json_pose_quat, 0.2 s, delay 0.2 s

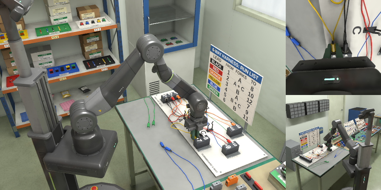R 569 202 50, -1 1 -100, 82 57 0, 13. Base. Camera 557 -888 1054, -19 80 -56, 98 21 -4
{"arm": {"position": [0.569, 0.202, 0.050], "rotation": [0.004, -0.462, -0.887, -0.002], "gripper": 0.013}, "base": [0.000, 0.000, 0.000]}

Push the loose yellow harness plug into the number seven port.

{"arm": {"position": [0.572, 0.198, 0.050], "rotation": [-0.002, -0.461, -0.887, 0.001], "gripper": 0.000}, "base": [0.000, 0.000, -0.001]}
